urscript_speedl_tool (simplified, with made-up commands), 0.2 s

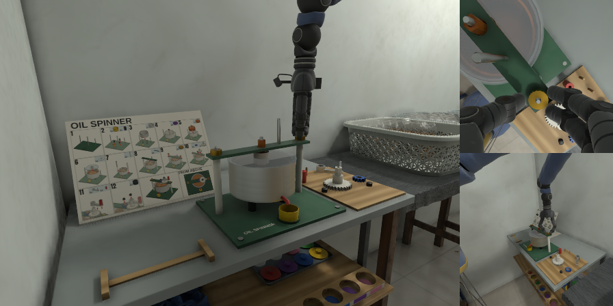R 206 144 788, -4 100 -2, 27 3 96, 28, tips 0 -26 176, 15 24 178, -15 24 178. Base. Camera 353, -1 25 97, 100 4 0

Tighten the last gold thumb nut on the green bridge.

speedl(in_tool([-0.002, -0.001, 0.005, -0.06, -0.09, -1.57]), a=5)
rq_move(218)
set_thumb([0.000, 0.016, 0.005])
set_index([0.000, -0.023, 0.003])
set_middle([0.000, -0.022, 0.000])
set_base([0.000, 0.000, 0.00])
